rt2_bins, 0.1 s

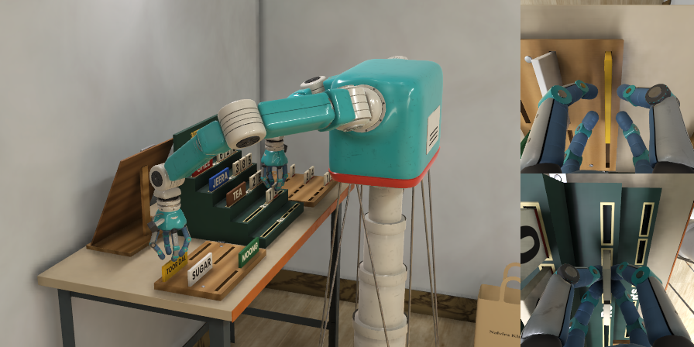R 380 -70 885, 0 0 -100, -72 69 0, 9, tips 0 -12 122, 11 0 122, 0 11 122, -11 0 122. L 454 484 858, -1 0 -100, 70 72 0, 34, tips 0 24 123, 23 0 123, 0 -24 123, -24 0 123. Base. Camera -454 2049 1618, 37 -88 -29, -92 -38 -1

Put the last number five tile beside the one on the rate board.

0 129 128 127 128 128 128 255 128 128 128 128 128 128 128 128 128 128 128 128 128 128 128 128 128 128 187 128 128 128 128 128 128 128 128 128 128 128 128 128 128 128
